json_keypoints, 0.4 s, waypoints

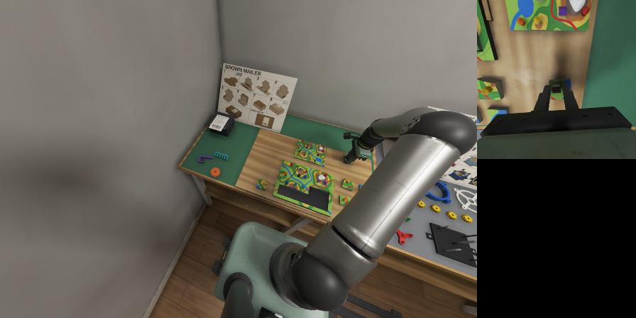R 622 -188 37, 0 0 -100, 100 9 0, 25. Base. Camera -2 176 724, 51 20 -84, 37 -93 0
{"arm": {"points": [622.2, -188.1, 157.3, 600.0, -190.2, 37.3, 644.6, -186.2, 37.3]}, "base": [0.0, 0.0, 0.000]}

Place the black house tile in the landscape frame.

{"arm": {"points": [622.2, -188.1, 162.2, 612.3, -189.1, 42.2, 632.3, -187.4, 42.3]}, "base": [0.0, 0.1, 0.000]}
